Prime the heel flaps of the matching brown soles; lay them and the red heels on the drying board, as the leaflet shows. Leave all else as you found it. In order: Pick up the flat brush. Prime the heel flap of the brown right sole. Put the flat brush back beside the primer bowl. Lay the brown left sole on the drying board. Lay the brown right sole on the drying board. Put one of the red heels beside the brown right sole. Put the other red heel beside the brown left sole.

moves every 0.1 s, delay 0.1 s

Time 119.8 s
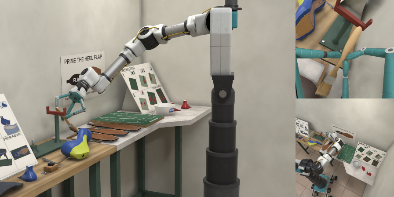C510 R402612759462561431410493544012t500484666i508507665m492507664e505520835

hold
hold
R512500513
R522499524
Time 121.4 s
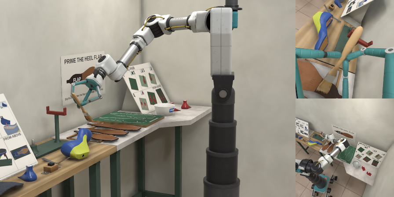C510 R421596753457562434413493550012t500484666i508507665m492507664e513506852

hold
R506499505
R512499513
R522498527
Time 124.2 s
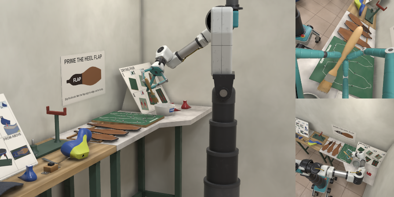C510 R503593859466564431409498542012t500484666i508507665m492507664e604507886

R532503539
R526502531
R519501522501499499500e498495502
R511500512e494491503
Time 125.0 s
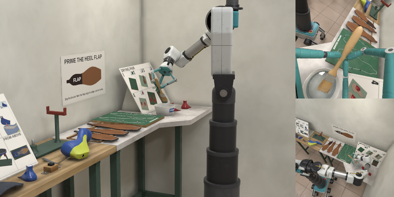C510 R515595874469564430409499541012t500484666i508507665m492507664e608505885

hold
R501502498
R501506498
R502513499
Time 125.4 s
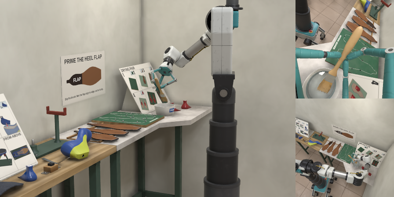C510 R515596874469564430409499541012t500484666i508507665m492507664e608505885

R502518499
R503522499
R502522499
R502521499
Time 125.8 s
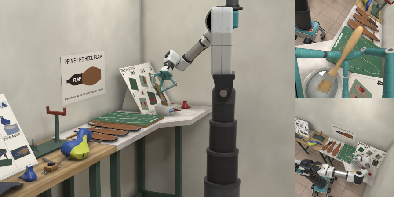C510 R515601874469564430409500540012t500484666i508507665m492507664e605505886

R501520499
R501515499
R501510498
hold
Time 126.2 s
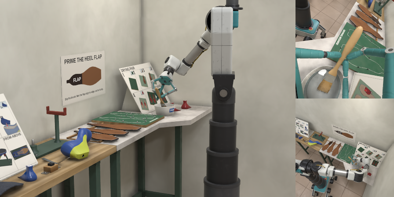C510 R515609874469564430409500540012t500484666i508507665m492507664e600506887

R501501498
hold
hold
hold
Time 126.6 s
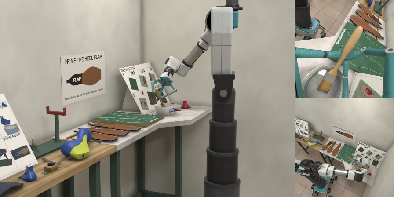C510 R515610874469564430409499541012t500484666i508507665m492507664e599507887

hold
hold
R501497498
R500497498
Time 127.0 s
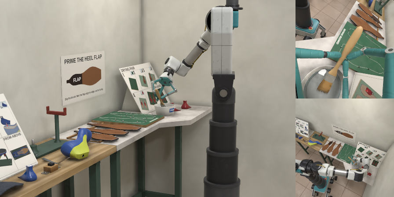C510 R515610874469564430409499541012t500484666i508507665m492507664e599507887

hold
hold
hold
hold
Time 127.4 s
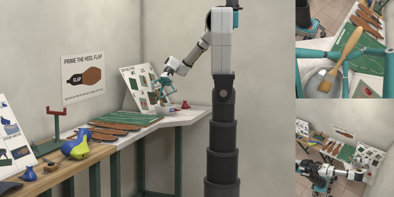C510 R515610874469564430409499541012t500484666i508507665m492507664e599507887

R501493498
R502487499
R502477499
R501469498
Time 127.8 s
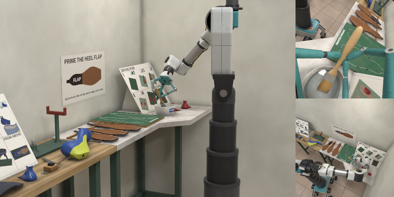C510 R515608874469564430409499541012t500484666i508507665m492507664e600506887

R496465492
R490464484500498499500
R481468472499497500500
R472471461499495500500
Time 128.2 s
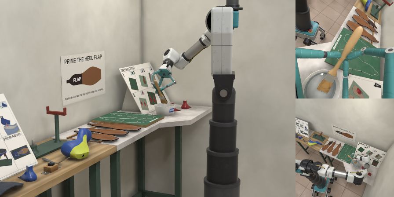C510 R513597871469565430408500540012t500484666i508507665m492507664e606505886

R466478452499495501500
R462484447499494501500
R460492444499494501500
R459498443499494501500
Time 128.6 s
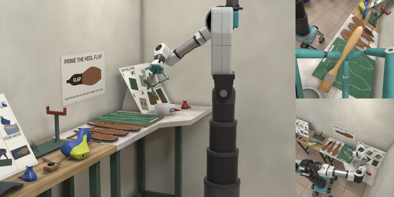C510 R503591858473564428406499535012t500484666i508507665m492507664e602505886

R459502443500495501500
R459503442500495502500
R459503442500495502500e453505498
R459503442500494502500e448503496
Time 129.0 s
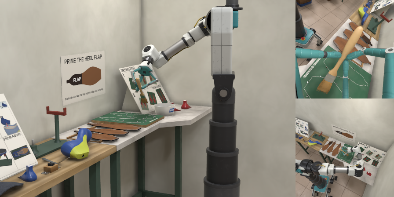C510 R488591837478563426404498528012t500484666i508507665m492507664e588506887

R459504442500494501500
R459504443500495501500
R459503443500495501500
R459503443500495502500
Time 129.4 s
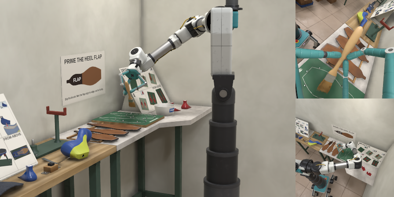C510 R473593817482563424402498521012t500484666i508507665m492507664e569507885

R459503442500495502500
R458504442499495502500
R459504442500495502500
R460505444500495502500
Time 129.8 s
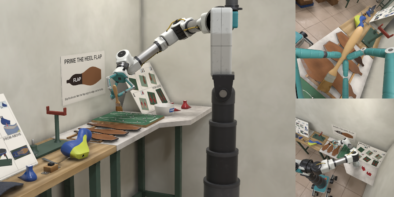C510 R459595798486562423401496514012t500484666i508507665m492507664e550510879

R462506446500495501500
R464508450500495501500
R467510453500496501500
R470510458500496502500
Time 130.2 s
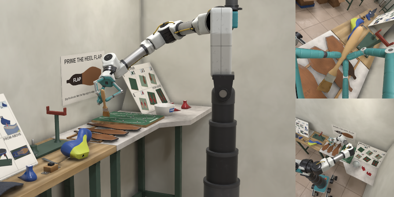C510 R446597780491561422400495508012t500484666i508507665m492507664e532515868

R477509466
R484506476500498501500
R491502486
hold
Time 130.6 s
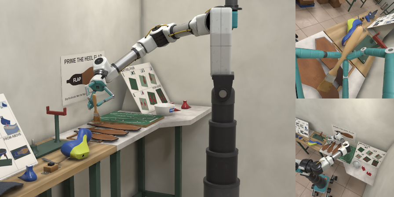C510 R438600770493561421400494504012t500484666i508507665m492507664e521519858

hold
hold
hold
hold
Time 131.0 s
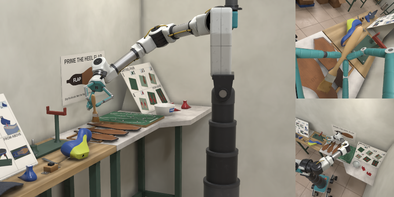C510 R438600769493561421400494504012t500484666i508507665m492507664e520519856

hold
R501500500
hold
hold
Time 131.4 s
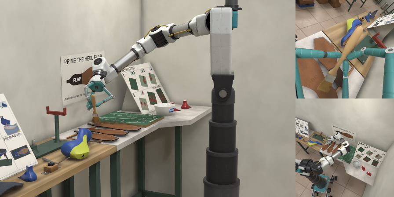C510 R438601769493561421400494504012t500484666i508507665m492507664e520519857

hold
R501504498
R502509497501500501500
R502516497
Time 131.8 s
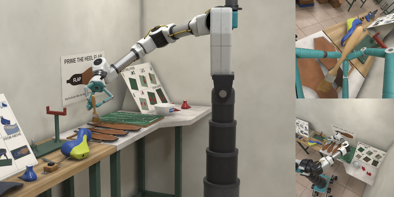C510 R438602769493561421400494504012t500484666i508507665m492507664e520520856

R501519496
R500518495
R500515492
R499510489
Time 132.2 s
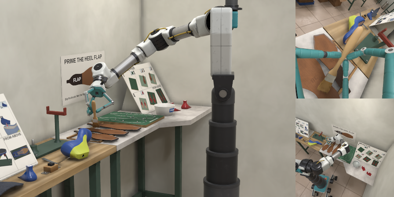C510 R438608768493562422400494504012t500484666i508507665m492507664e519523855

R499508487
R498506488
R498504490
R499502494
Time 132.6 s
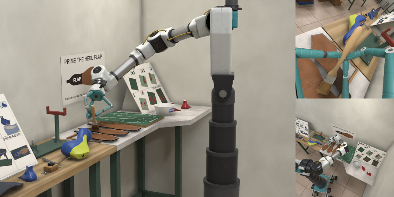C510 R437611765493562422400494504012t500484666i508507665m492507664e518526852

hold
hold
hold
R497499489500499500500
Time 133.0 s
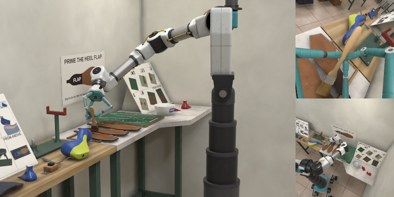C510 R437612763493562422400493504012t500484666i508507665m492507664e517527851

R493498481
R493498480
R497498491
R507499514
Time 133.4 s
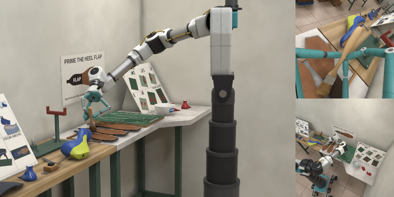C510 R434612759494562422400494503012t500484666i508507665m492507664e515527848

R514499528
R507499513
R495499486
R490499473
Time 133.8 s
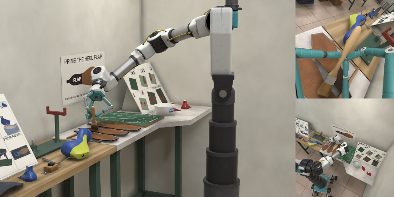C510 R437612765493562422400493504012t500484666i508507665m492507664e518526852

R493499482
R506498510
R514498527
R507499514
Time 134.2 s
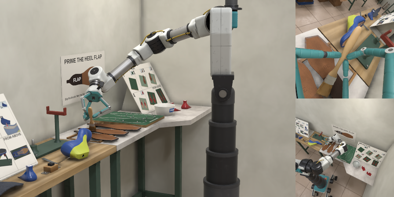C510 R435612761494562422400494503012t500484666i508507665m492507664e515527848

R495499487
R490499473
R494499482
R506499510
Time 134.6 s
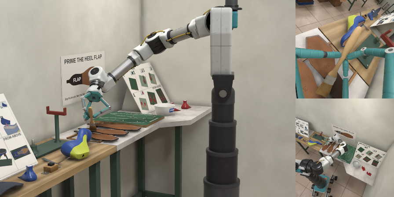C510 R435612759494562421400494503012t500484666i508507665m492507664e515527848

R514498527
R507498514
R495499487
R490499473
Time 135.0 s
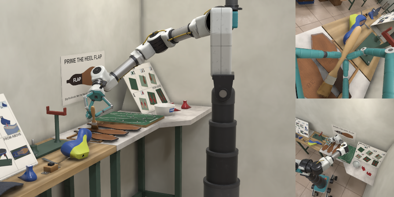C510 R437611764493562421400493503012t500484666i508507665m492507664e518527852

R494499483
R506499510
R514498527
R507499513
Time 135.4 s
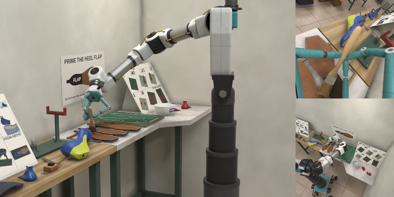C510 R436612761494562422400494503012t500484666i508507665m492507664e515527848

R495499487
R490499473
R494499483
R506498510
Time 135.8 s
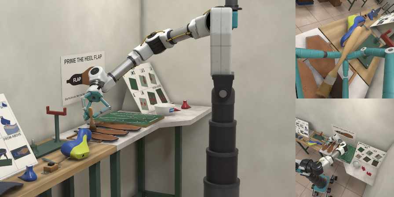C510 R435612759494562421400494503012t500484666i508507665m492507664e515527848

R512498528500501500500
R497499518500508500500
R477499495499514500500
R473499481500513500500
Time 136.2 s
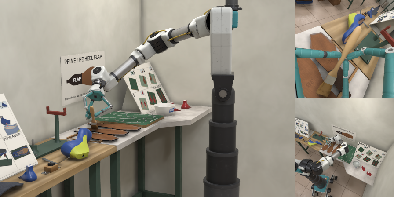C510 R435612765490562422401494508012t500484666i508507665m492507664e518527852

R484499487
R501499508
R513499528500501501500
R519498541
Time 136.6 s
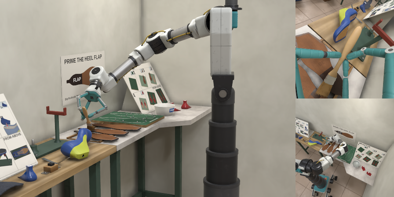C510 R429612763483562423402494517012t500484666i508507665m492507664e516527850

R520498541
R509492515
R495488485
R484493461
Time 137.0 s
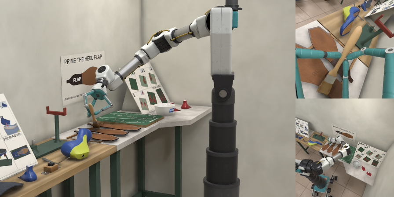C510 R434611774482561423402493517012t500484666i508507665m492507664e523526858

R482504455
R487508467
R495505485
R505501510
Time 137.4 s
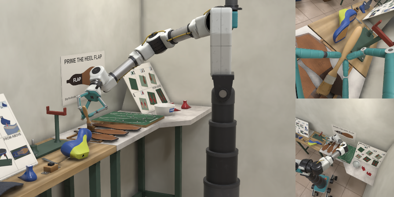C510 R429611761483561423402493517012t500484666i508507665m492507664e517527850

R514499529
R520499542
R519498541
R509492515
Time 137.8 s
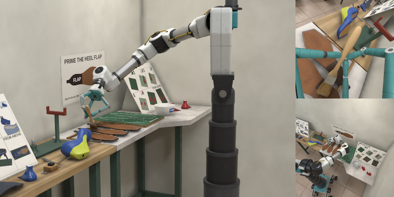C510 R433611770482561423402493517012t500484666i508507665m492507664e520527855

R495488485
R485494461
R482504455
R487508467
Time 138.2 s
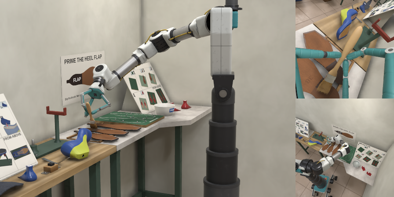C510 R431609767483561423402493517012t500484666i508507665m492507664e520526855

R494505482
R499501495
hold
hold
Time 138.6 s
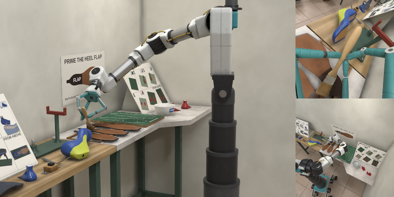C510 R428612761483561423402493517012t500484666i508507665m492507664e516528849

hold
R507499514
R514499530500501500500
R519499543
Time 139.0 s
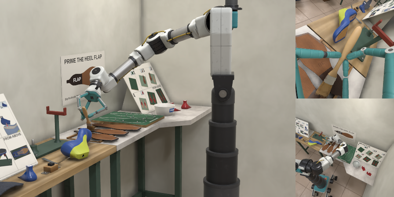C510 R429612763482562423402493517012t500484666i508507665m492507664e517528850

R520498541e520493524
R508492515e506492509
R495487485e490493493
R484493461e478502477
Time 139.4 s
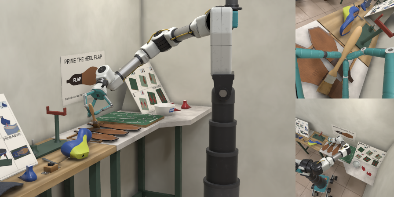C510 R434611774482561423402493518012t500484666i508507665m492507664e523525858

R482504455e475510470
R487508467e483511476
R495506485e492509488
R505500510
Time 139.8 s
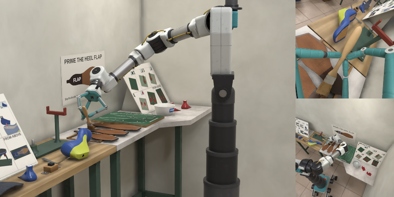C510 R429611761482561423402494517012t500484666i508507665m492507664e516526850

R514499529
R520499542
R519498540
R508492515
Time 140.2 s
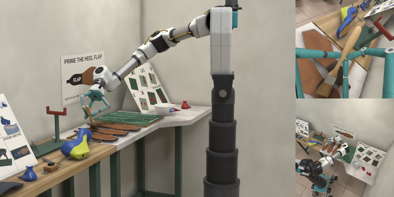C510 R433612771482561423402493518012t500484666i508507665m492507664e520526855

R495487484
R485493461
R482504455
R487509467
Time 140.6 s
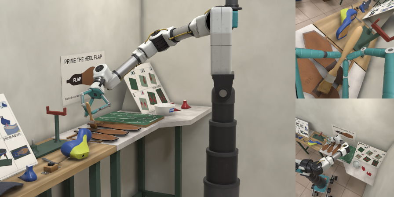C510 R431609767482561423402493518012t500484666i508507665m492507664e520525855

R494506485
R505500510
R514499529
R520499542500500500500
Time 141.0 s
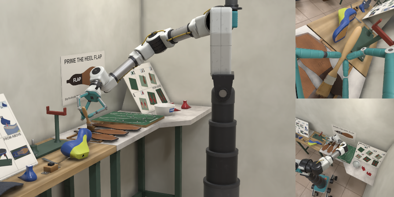C510 R429612763482562423402493518012t500484666i508507665m492507664e516527850

R520498540
R508492515
R495488485
R484493461
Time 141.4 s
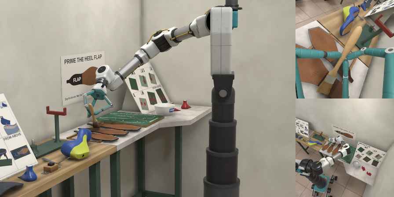C510 R434611774482561423402493518012t500484666i508507665m492507664e523525858

R482504455
R488508467
R495505485
R505500511
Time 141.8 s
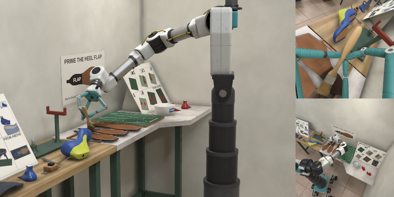C510 R429611761483561423402494517012t500484666i508507665m492507664e516527850

R514499529
R519499542
R519498540
R505492514500501500500
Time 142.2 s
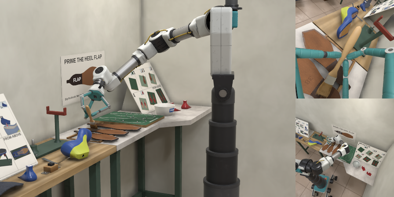C510 R432612771482561423402493518012t500484666i508507665m492507664e520526854

R488487486500502500500
R475490476500504500500
R471498483501505500500
R473505494501507500500
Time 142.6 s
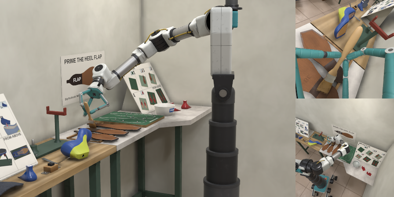C510 R429609769480561424402494520012t500484666i508507665m492507664e520525855

R475506496500507500500
R480505492
R485503488500503500500
R492501489
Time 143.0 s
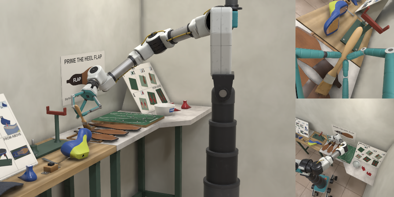C510 R420611767475561425404494527012t500484666i508507665m492507664e516527849

R498500496
R507499512
R514499527
R519499539
